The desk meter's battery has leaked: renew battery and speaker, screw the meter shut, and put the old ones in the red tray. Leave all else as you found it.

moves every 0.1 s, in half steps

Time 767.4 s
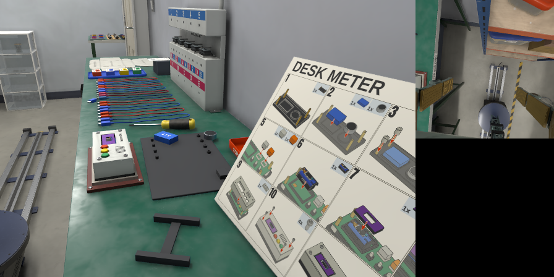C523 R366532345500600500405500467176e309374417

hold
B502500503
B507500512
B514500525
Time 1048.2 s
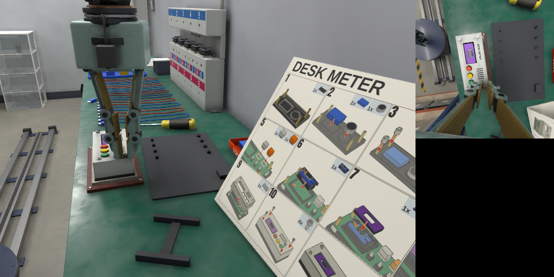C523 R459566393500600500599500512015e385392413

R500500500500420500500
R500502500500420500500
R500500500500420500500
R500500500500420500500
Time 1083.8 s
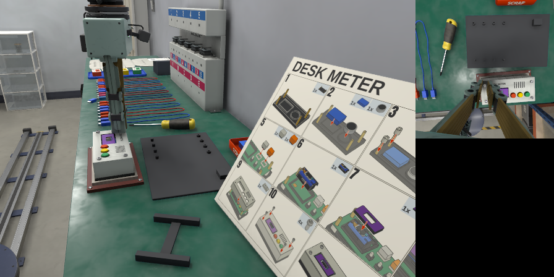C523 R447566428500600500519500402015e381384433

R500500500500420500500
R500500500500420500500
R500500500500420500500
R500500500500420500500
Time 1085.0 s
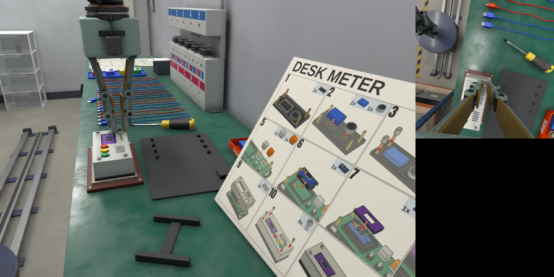C523 R447566428500600500589500546015e381384433

R500500500500420500500
R500500500500420500500
R500500500500420500500
R500500500500420500500
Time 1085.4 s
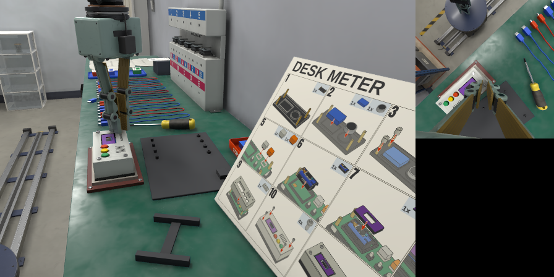C523 R447566428500600500546500589015e381384433

R500500500500444500500
R500500500500478500500
hold
R500500500500500500493
hold
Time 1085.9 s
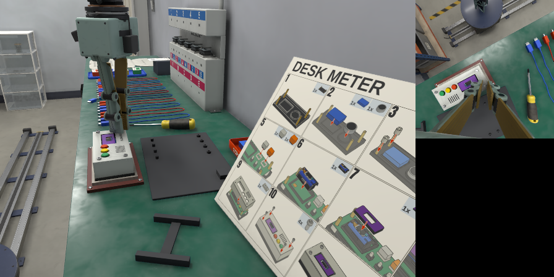C523 R447566428500600500529500596015e381384433

hold
hold
R500500500500502500500
R500500500500526500497
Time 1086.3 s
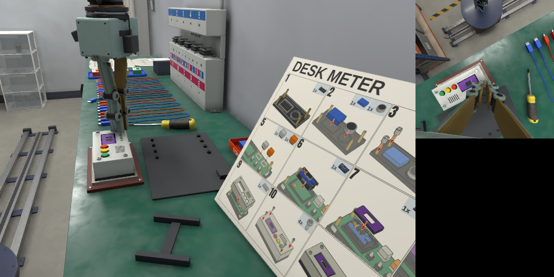C523 R447566428500600500529500596008e381384433

R500500500500558500500
R500500500500576500500
R500500500500580500500
R500500500500580500500
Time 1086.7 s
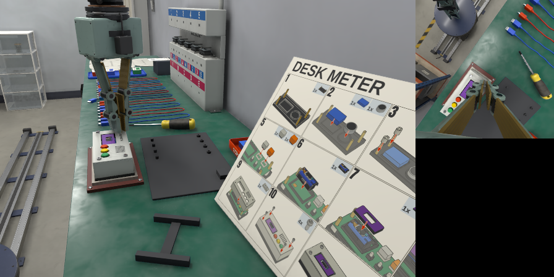C523 R447566428500600500573500568007e381384433

R500500500500580500500
R500500500500580500500
R500500500500580500500
R500500500500582500500
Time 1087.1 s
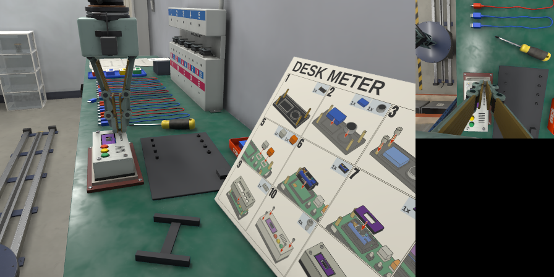C523 R447566428500600500599500514007e381384433

R500500500500582500500
R500500500500580500500
R500500500500580500500
R500500500500580500500
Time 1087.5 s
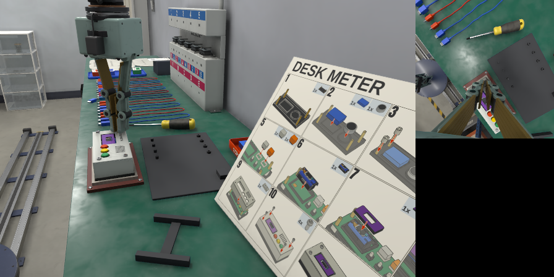C523 R447566428500600500588500453007e381384433

R500500500500580500500
R500500500500580500500
R500500500500580500500
R500500500500580500500
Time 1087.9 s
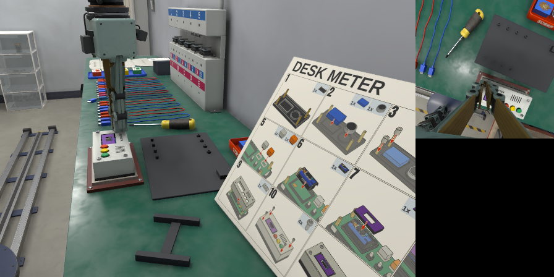C523 R447566428500600500545500411007e381384433

R500500500500580500500
R500500500500580500500
R500500500500580500500
R500500500500580500500
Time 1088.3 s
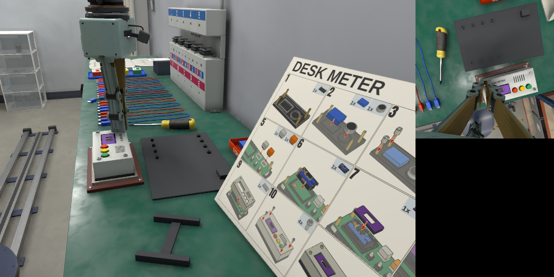C523 R447566428500600500485500401007e381384433

R500500500500580500500
R500500500500580500500
R500500500500580500500
R500500500500580500500
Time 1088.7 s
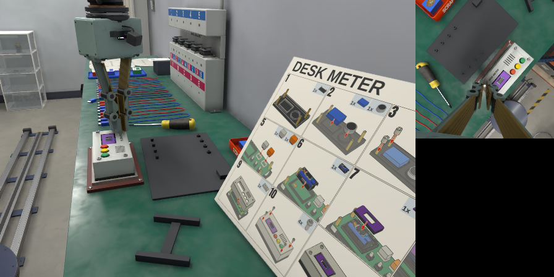C523 R447566428500600500430500428007e381384433

R500500500500580500500
R500500500500580500500
R500500500500580500500
R500500500500580500500
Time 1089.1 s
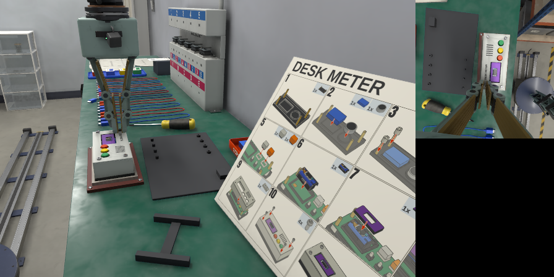C523 R447566428500600500402500482007e381384433

R500500500500582500500
R500500500500582500500
R500500500500580500500
R500500500500580500500
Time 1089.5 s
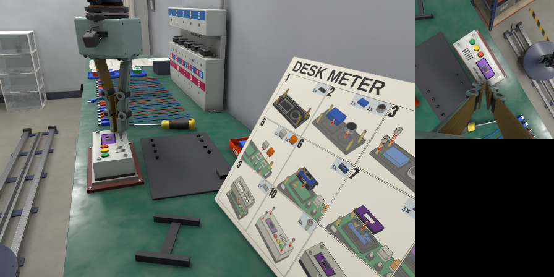C523 R447566428500600500410500543007e381384433

R500500500500580500500
R500500500500580500500
R500500500500580500500
R500500500500580500500
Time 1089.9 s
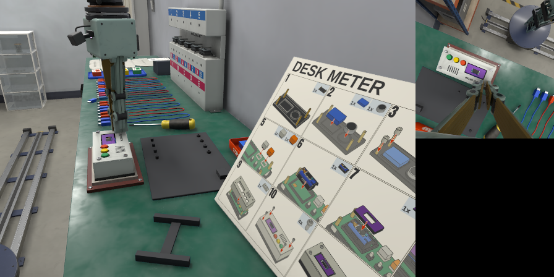C523 R447566428500600500452500588007e381384433

R500500500500576500500
R500500500500548500500
R500500500500518500500
hold
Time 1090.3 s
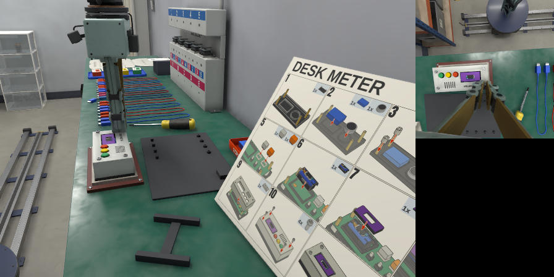C523 R447566428500600500488500599007e381384433

hold
R500500500500498500507
hold
hold
hold
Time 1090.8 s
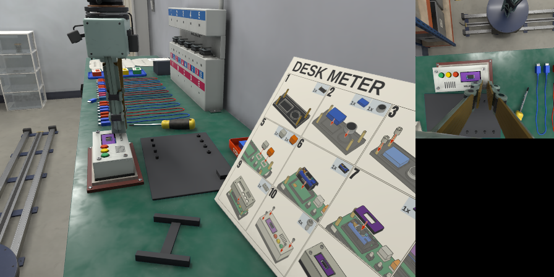C523 R447566428500600500487500599014e381384433

R500500500500496500500
R500500500500470500500
R500500500500438500500
R500498500500422500500
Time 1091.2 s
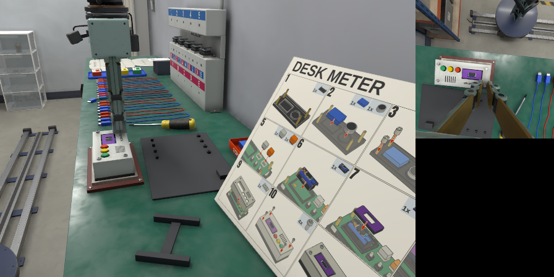C523 R447566428500600500464500593014e381384433

R500498500500420500500
R500500500500420500500
R500500500500420500500
R500500500500418500500
